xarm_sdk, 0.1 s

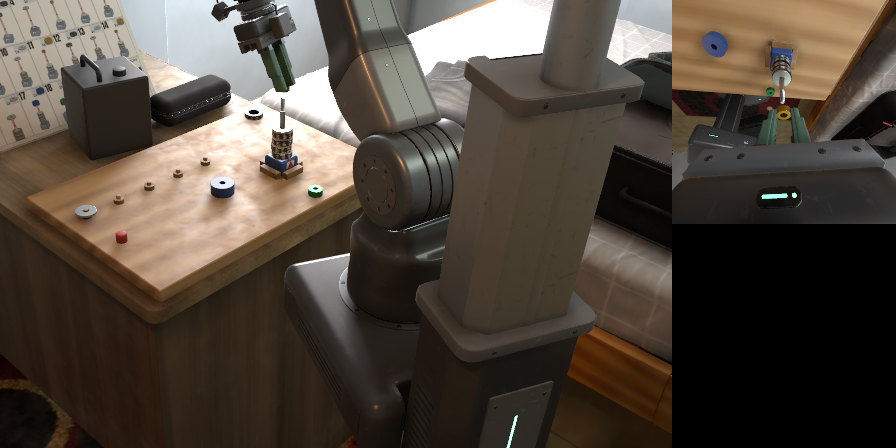R 563 -11 200, -33 -26 -91, 63 -78 0, 18. Base. Camera -689 450 797, 75 -35 -55, -38 -92 6
arm.set_servo_cartesian([563.2, -10.8, 199.9, 179.9, 24.9, 38.8])
arm.set_gripper_position(143)
base.move(0.0, 0.0, 0.0)

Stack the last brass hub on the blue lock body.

arm.set_servo_cartesian([562.7, -11.0, 187.5, 179.9, 24.9, 38.8])
arm.set_gripper_position(3)
base.move(0.0, -0.1, 0.0)
